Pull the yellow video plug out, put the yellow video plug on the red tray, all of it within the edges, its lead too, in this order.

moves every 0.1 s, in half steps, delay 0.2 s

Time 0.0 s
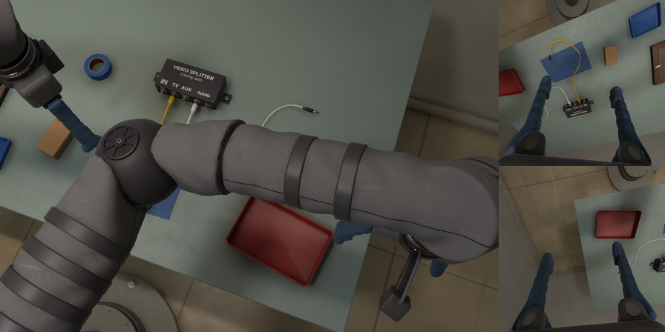C571 R547666269500600500406500534124e469621287 L423672326500600500435500576124e341619334

hold
R503502500492494497500 L488500499500498500500
R508502503479484492500 L471500499500494500500
R510504503461472486500 L441500499500490500500
R513504502443462480500 L410500498500484500500
R514504498429454475500 L385500498500480500500e389492523
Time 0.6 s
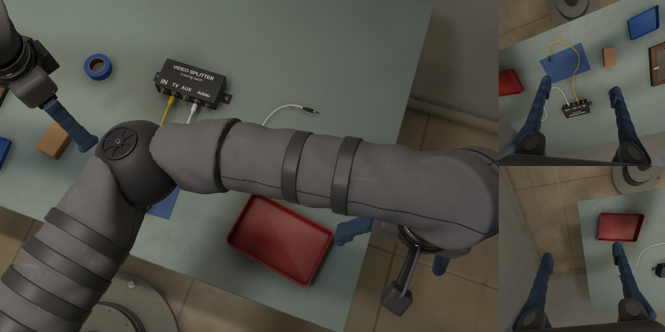C571 R548666269503600494404504529124e468622288 L421672325500600500433500574124e340619335

R513500499424450472500 L375500495500478500500e380494519
R513498499421450470500 L389500496499482502500
R512496501421450470500 L414500496499486502500
R512494501421450470500 L447500498
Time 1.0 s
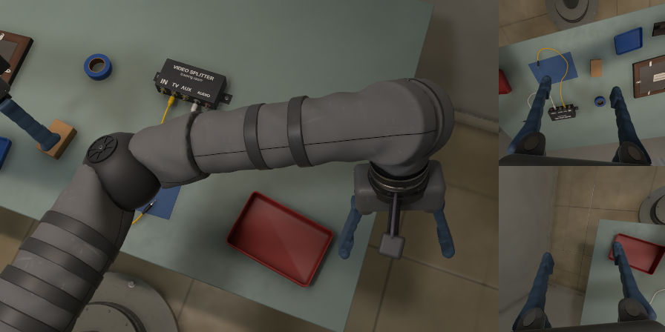C571 R550666268522588459403523498124e459636290 L402672325501600501425500567124e323617339

R510494500421450470500
R508492503421448470500 L491500499499498502500
R504490508421448470500
R499484514421448470500
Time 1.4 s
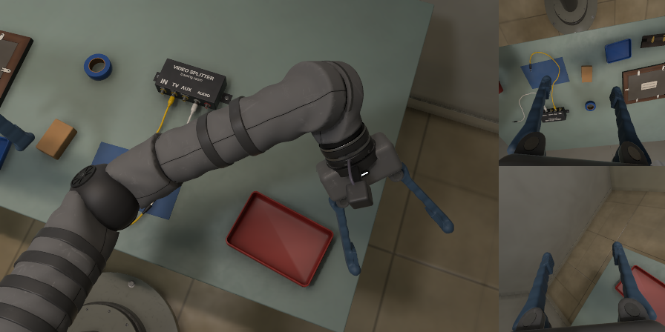C571 R552665268551557436414530458124e447656286 L393672325500600501422500563124e312616339

R495482521421448470490
R490480527421448470500 L500500500
R485478534422448468483
R479476542420450467500
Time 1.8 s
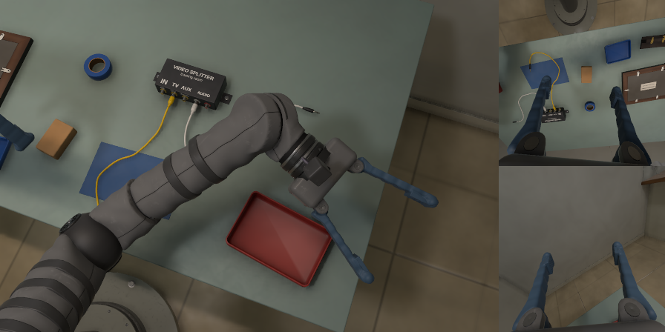C571 R552663271577516439437515424124e435679274 L393672325500600500422500563124e312616339

R475474548422450465475e472592358
R469474556421450462500
R465474561422452461492
R459474567422452458500
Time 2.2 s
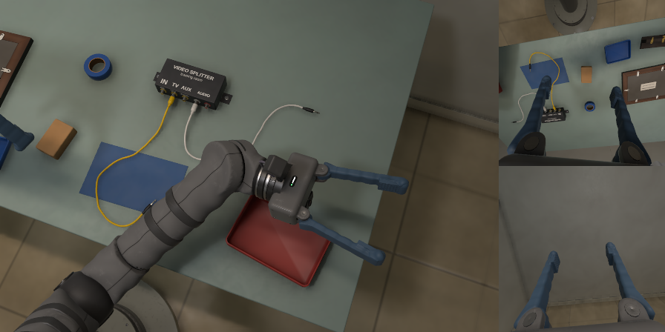C571 R549659278591478465462486409099e428696253 L393672325500600500422500563124e312616339

R454478573423452456492
R443484582424452455500
R434492591425452453491
R422498597425452450500
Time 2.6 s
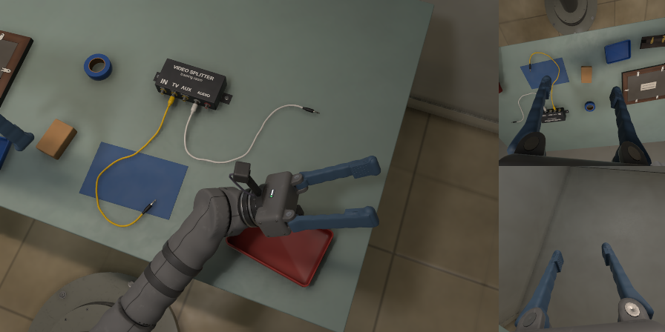C571 R542655290587451507479452415083e431706227 L393672325500600500422500563124e312616339

R413502600425452450493
R401506599428454450500
R392510597433456453494
R386518592437458454500
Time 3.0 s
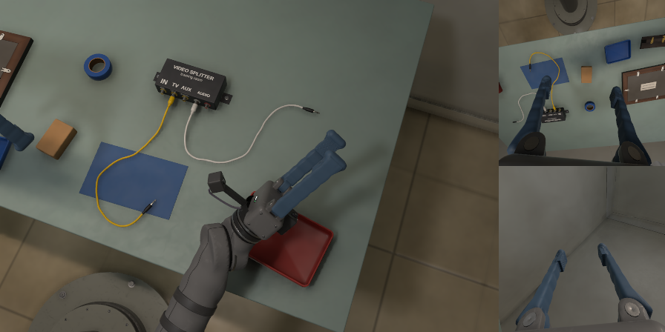C571 R529655306564442551483425437068e444707203 L393672325500600500422500563124e312616339

R381524589441460455493
R378528587446464456500
R377532584449466458494
R378536579451468459500
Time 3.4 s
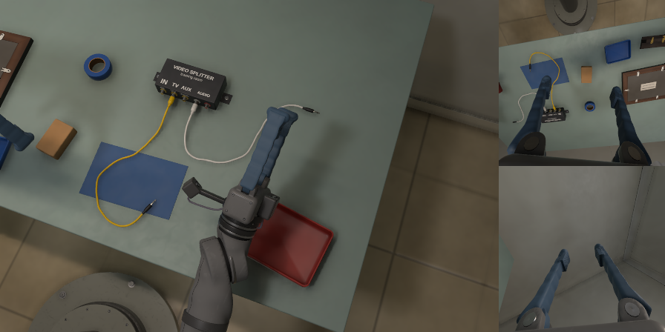C571 R509659322535454582473412462055e459701190 L393672325500600500422500563124e312616339

R382538570452468460494
R390540563452470460500
R394540557454470461493
R401542551454472461500
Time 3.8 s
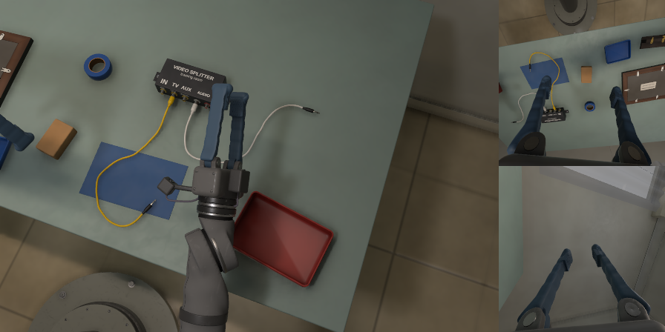C571 R489666335511474596458411481043e468697190 L393672325500600500422500563124e312616339

R406546548454472461493
R412552542452472460500
R419558537449470458494
R427566529443472453500
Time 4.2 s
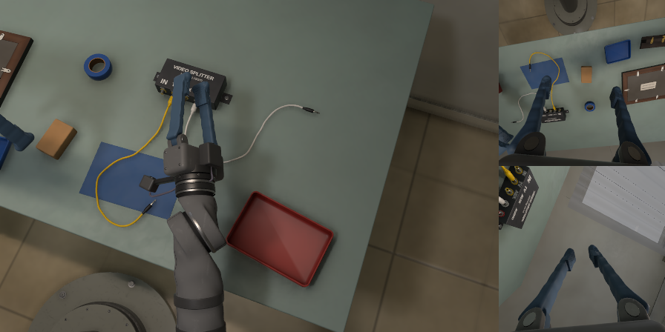C571 R472674343492500600441419495029e476693196 L393672325500600500422500563124e312616339

R436574523434474447500
R447584516428480443500
R457590511424488437500
R470596508425498436500
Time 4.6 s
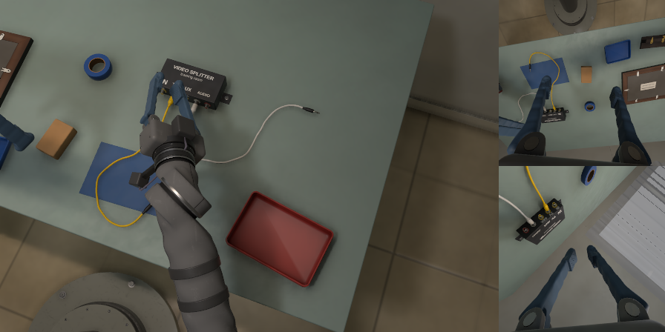C571 R459685349482536592421439509023e486686208 L393672325500600500422500563124e312616339

R478596506431508435500
R486590505441512442500
R491582506454514454500
R497568508468514469500
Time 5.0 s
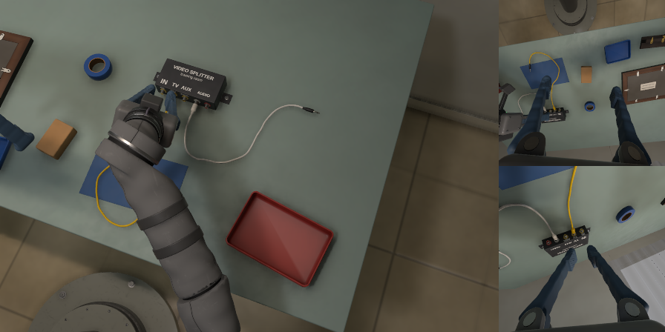C571 R454702350501573569406478525023e487681230 L393672325500600500422500563124e312616339

R499552509480510483500
R498532506
R498516503
hold
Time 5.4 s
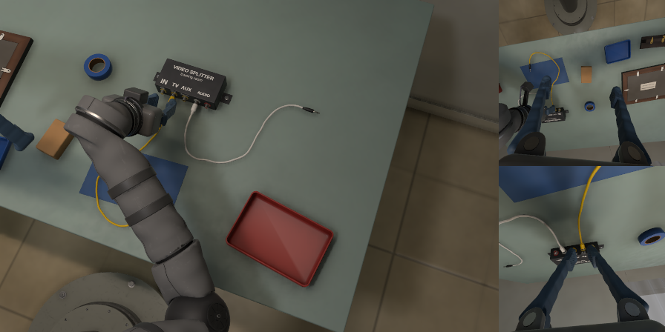C571 R453713351519582554406500534023e478682244 L393672325500600500422500563124e312616339

R500502500
hold
hold
R502510507
R507522515
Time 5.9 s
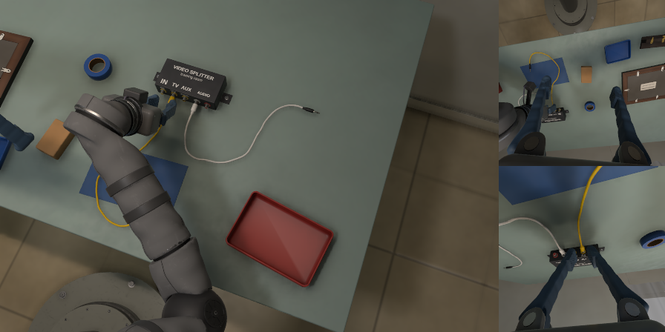C571 R453714352520582553406500534023e477683245 L393672325500600500422500563124e312616339

R509534521
R511540525
R510538524
R507532520
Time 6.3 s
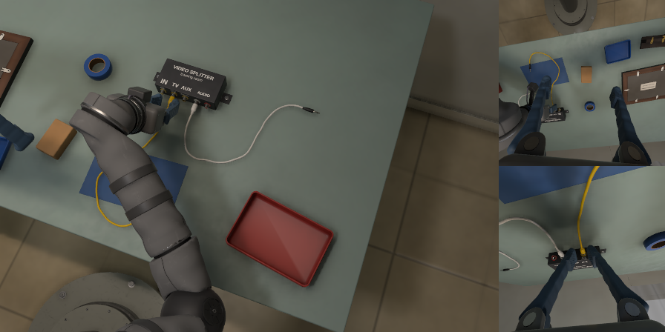C571 R454718354520583553406500534023e476683246 L393672325500600500422500563124e312616339

R505520514
R502510507
hold
R502504501500500500477
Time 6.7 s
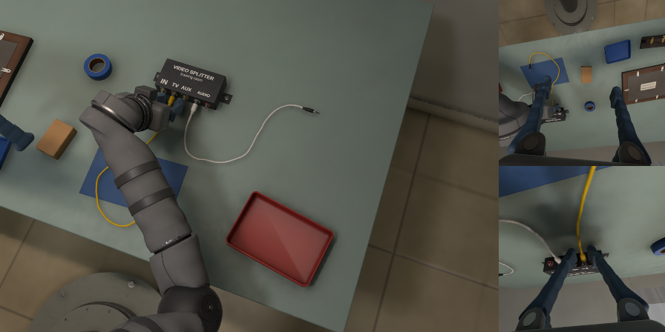C571 R455722357520583553406500534023e475683247 L393672325500600500422500563124e312616339

hold
hold
hold
hold
R502500501
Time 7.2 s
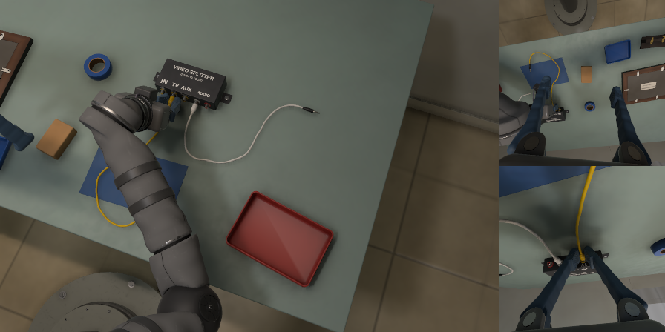C571 R455723357520582553406500534010e475683247 L393672325500600500422500563124e312616339

R501500498
R501500496 L500500500
R497500490
R495500484
R492500477
R489500467499500502500
R489502467
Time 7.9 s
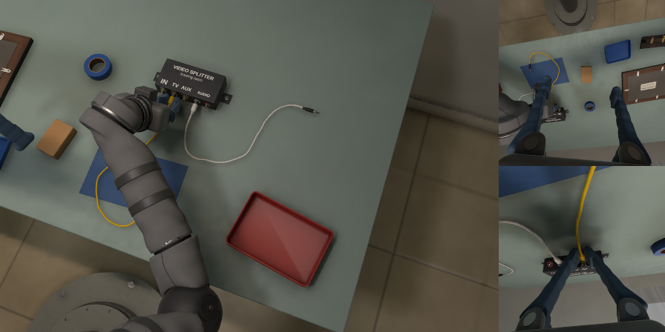C571 R455723357520582554406500534009e475683247 L393672325500600500422500563124e312616339

R490502473
hold
R497508490
hold
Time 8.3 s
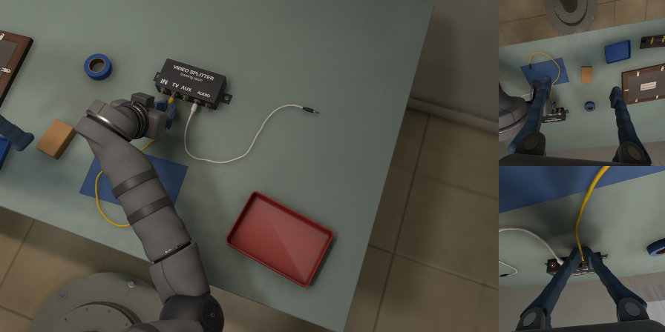C571 R453722354520582554406500534003e475684244 L393672325500600500422500563124e312616339

hold
R499506492497500500514
hold
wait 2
R498502496
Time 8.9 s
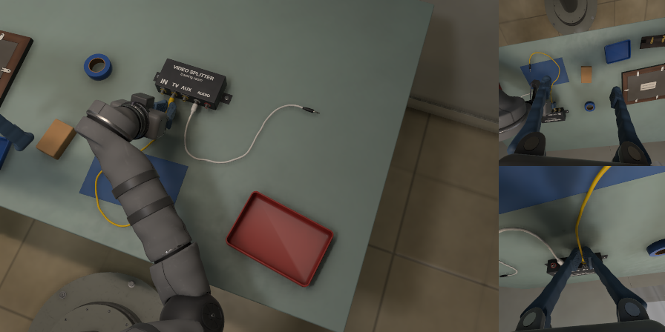C571 R453722354519582554406500534003e475684244 L393672325500600500422500563124e312616339

hold
R499500502
R503500512
R505500524
R508500530
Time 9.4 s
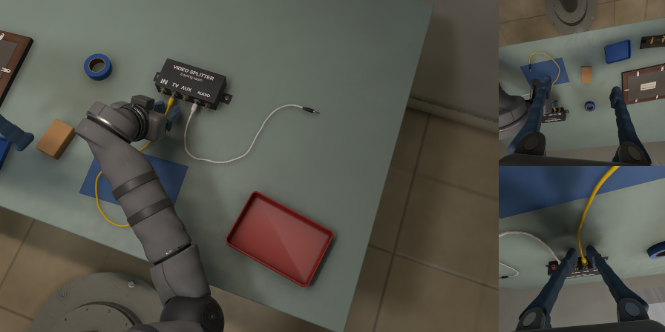C571 R453723353519583553406500534020e475685244 L393672325500600500422500563124e312616339

R507500528
R507500518
R505500511
hold
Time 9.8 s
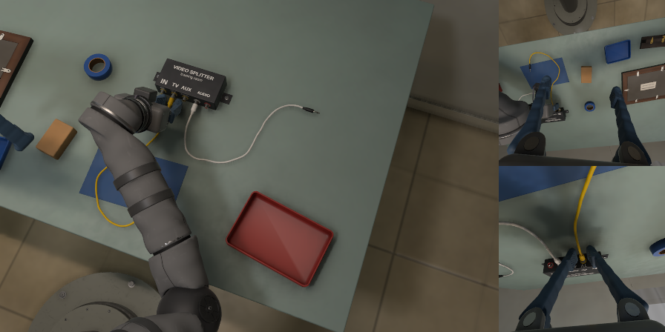C571 R454723357519583553406500534020e474684247 L393672325500600500422500563124e312616339

hold
R500500503500500500480
Re506494502
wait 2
R502500501
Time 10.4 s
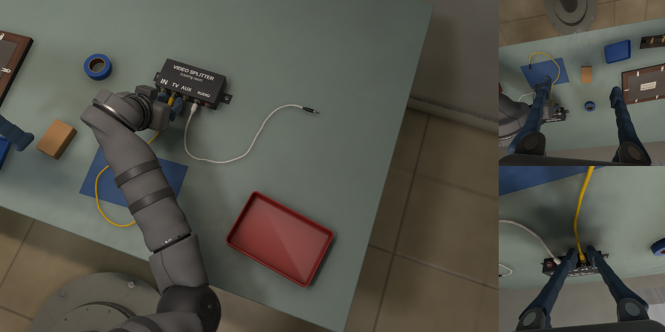C571 R455723358519583553406500534020e474683248 L393672325500600500422500563124e312616339

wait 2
R498500499
R497502498
R495506494
R494506491
R491508486500500500500
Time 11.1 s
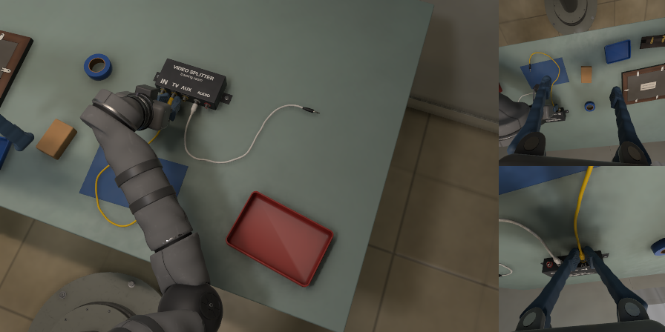C571 R455723358519583553406500534009e475682248 L393672325500600500422500563124e312616339

R489506482
R488506476
R488504472
R490498476
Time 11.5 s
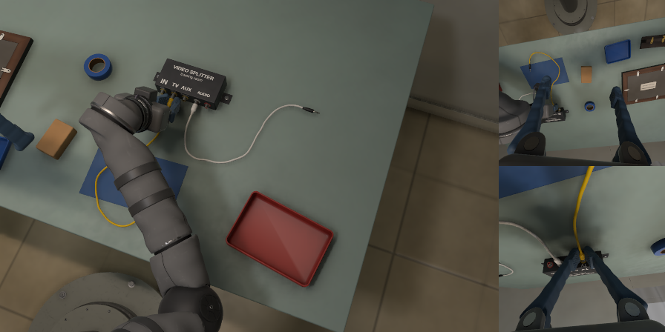C571 R454723357520582554406500535009e475683247 L393672325500600500422500563124e312616339

R495492479
hold
hold
R500500497
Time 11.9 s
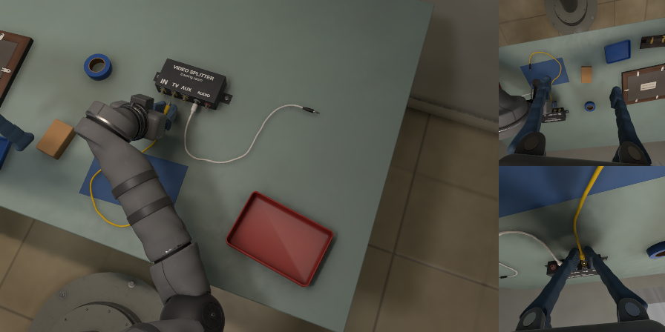C571 R453723353519582553406500534009e476684244 L393672325500600500422500563124e312616339

hold
hold
R497494488
R492484474
R488462459
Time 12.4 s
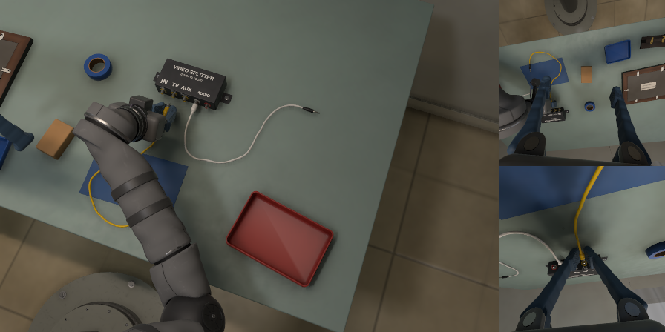C571 R453723352519583553406500534009e476684244 L393672325500600500422500563124e312616339

R488442452
R489416450500498500500
R489400450500496500500e521484498
R491388451498492499500
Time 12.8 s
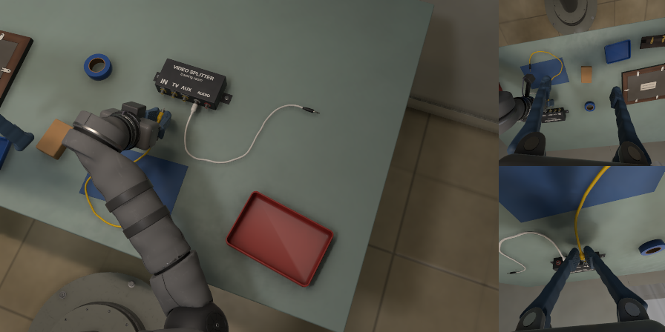C571 R451716345519582553406500534009e477685241 L393672325500600500422500563124e312616339

R493384453498490499500
R493382453497486500500
R494380454497484500500
R494382454497482500500
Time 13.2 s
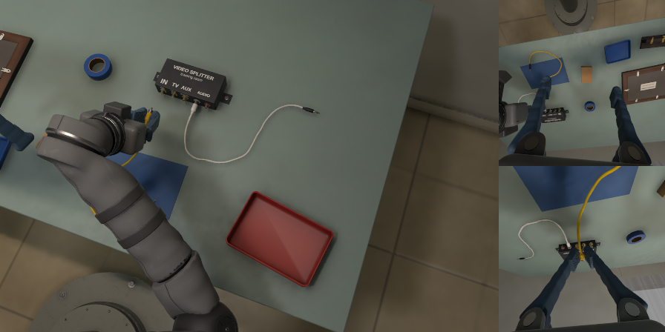C571 R449698337517582555405500530009e481682240 L393672325500600500422500563124e312616339

R493382453498480499500
R493382453500480500500
R493382453499480502500
R493382453497480500500e563390519
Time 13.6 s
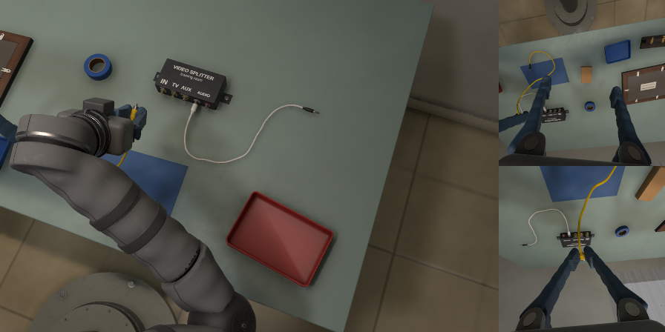C571 R448678329511582556402500520009e488673244 L393672325500600500422500563124e312616339

R493380453497480500500e558386515
R494380451497480500500e554386507
R499380450499480502500e550386497
R509380447499480502500e546392484
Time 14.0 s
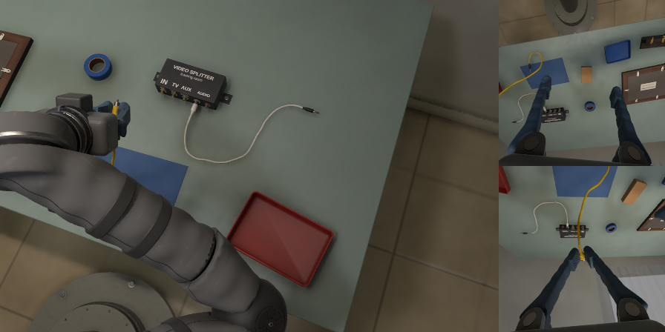C571 R447658321505582557400500509009e498656246 L393672325500600500422500563124e312616339

R519380447499480502500e543400472
R531380444499480502500e541406461
R542382442499480502500e542408442
R557388442500480500500e541416423
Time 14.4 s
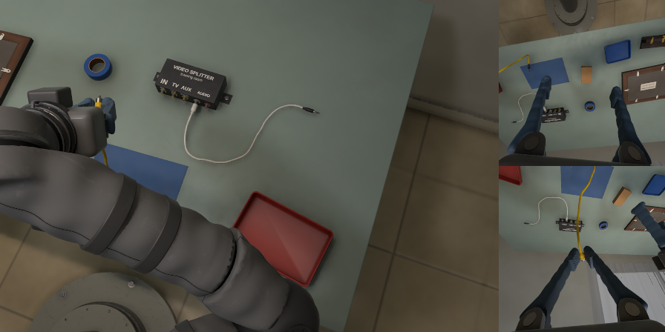C571 R449639313499582557400500497009e506639245 L393672325500600500422500563124e312616339

R568398443500480500500e535432414
R583420451500480500500e531454404
R594442459499480502500
R611468467500480500500
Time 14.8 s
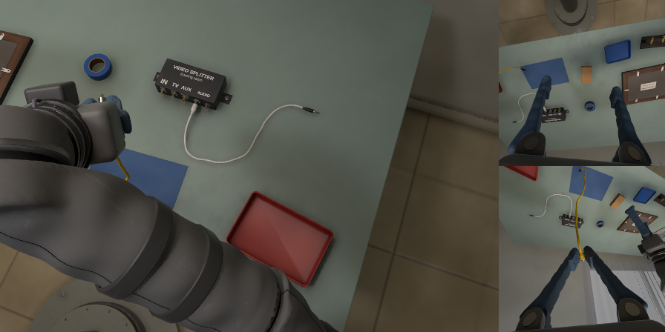C571 R458620303492582556401500486009e513625233 L393672325500600500422500563124e312616339

R622486472500480500500
R630496474501482498500
R632500475500482497500
R626500476500484497500
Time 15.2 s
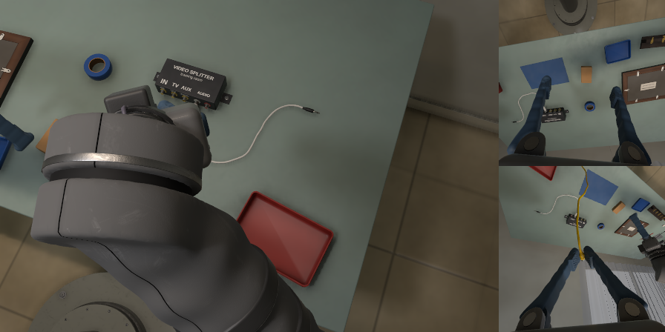C571 R477615298484582555404499474009e516624218 L393672325500600500422500563124e312616339

R620502478500484497500
R609502480500486497500
R596502483498490499500e501486468
R583500484498494499500
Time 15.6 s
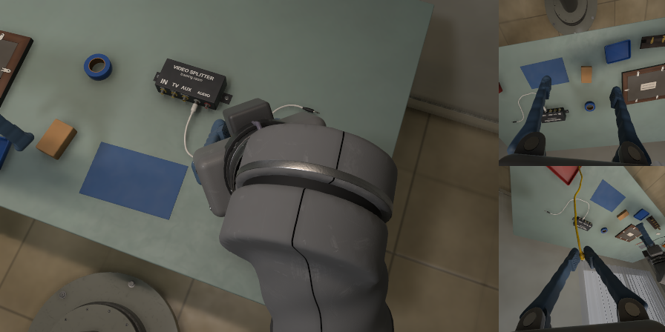C571 R498615294479582553407500464009e517625207 L393672325500600500422500563124e312616339

R572500486500496500500
R560500489501498498500
R547500493
R534500495
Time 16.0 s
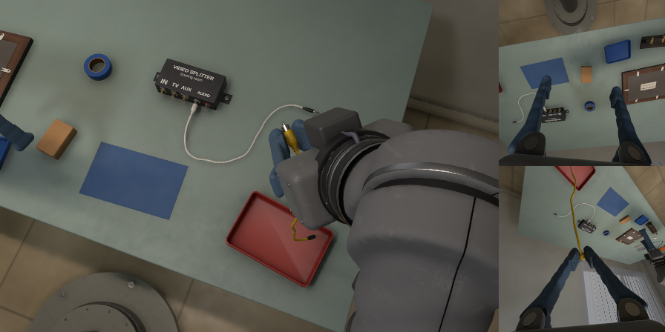C571 R511615291476582552409499459009e517623203 L393672325500600500422500563124e312616339

R524500495
R514500498
hold
hold
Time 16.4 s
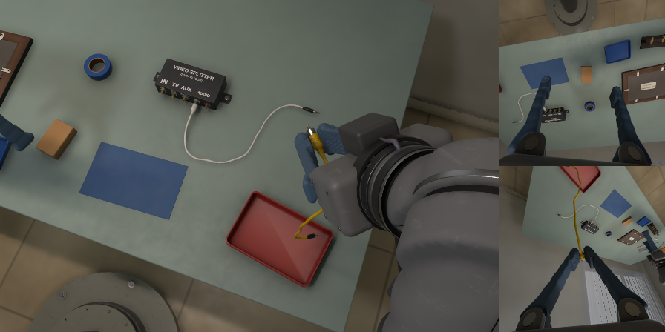C571 R517615290477582552409500459009e517623202 L393672325500600500422500563124e312616339

hold
hold
hold
hold
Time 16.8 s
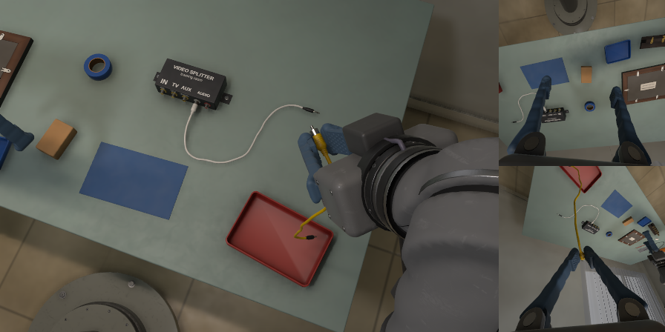C571 R518615290477583552409500459009e517623202 L393672325500600500422500563124e312616339

hold
hold
hold
R498522493500502500500
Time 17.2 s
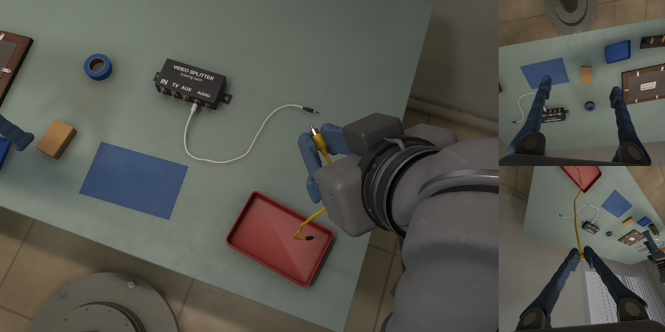C571 R518615290477583552409500459009e517623202 L393672325500600500422500563124e312616339

R494546488500504500500
R491570489500506500500e492532447
R489582495500506500500e490544456
R487590508500506500500e489560477
R486594519499508502500e488572496
